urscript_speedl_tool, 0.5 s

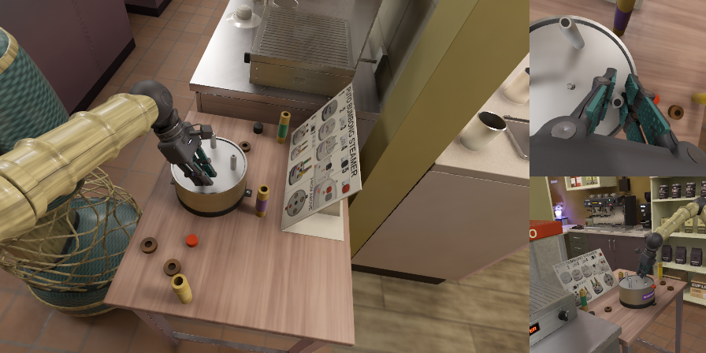R -99 610 455, 41 91 -10, -23 0 -97, 16. Camera 756, 8 79 60, 100 -10 0

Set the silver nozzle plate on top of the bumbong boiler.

speedl(in_tool([0.000, 0.001, 0.002, -0.01, 0.00, 0.00]), a=5)
rq_move(190)
